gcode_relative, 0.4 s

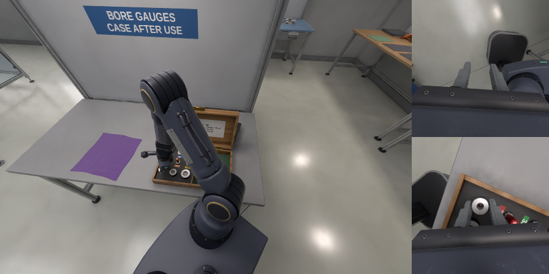R 427 -183 68, 15 25 -96, 86 -50 1, 32. L 241 363 353, 0 0 -100, -1 -100 0, 36. Base. Head -51 51. Camera 20 -59 790, 39 -48 -78, -78 -63 0

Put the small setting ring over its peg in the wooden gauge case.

T1 G91 G1 X0.1 Y-1.5 Z-1.1 A0.0 B0.0 C0.0 S0.0
